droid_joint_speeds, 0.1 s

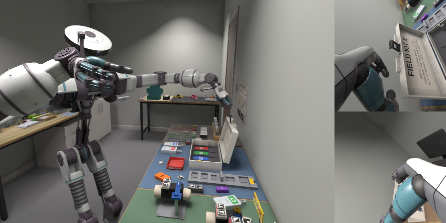R joints 73 65 -28 136 -150 85 -33, 669 -310 594, 87 46 -18, 44 -89 -13, 119, tips 21 -14 152, 30 130 154, 6 130 155. L joints 96 97 -78 94 107 -47 -60, 603 725 312, 33 30 -89, -74 67 -5, 22, tips 24 -29 133, 25 -88 136, 9 -54 93. Torso joints 521. Base. Camera 1140 -712 626, -58 78 -22, 80 60 0

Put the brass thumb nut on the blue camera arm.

[0.00, 0.00, 0.00, -0.01, 0.00, 0.00, 0.00, 0.00, 0.000, 0.000, 0.000, 0.000, 0.000, 0.000, 0.000, 0.000, 0.000, -0.14, -0.08, -0.11, -0.56, 0.37, 0.12, -0.12, 0.82, 0.000, 0.000, 0.000, 0.000, 0.000, 0.000, 0.000, 0.000, 0.000, 0.000, 0.000, 0.000, 0.00]
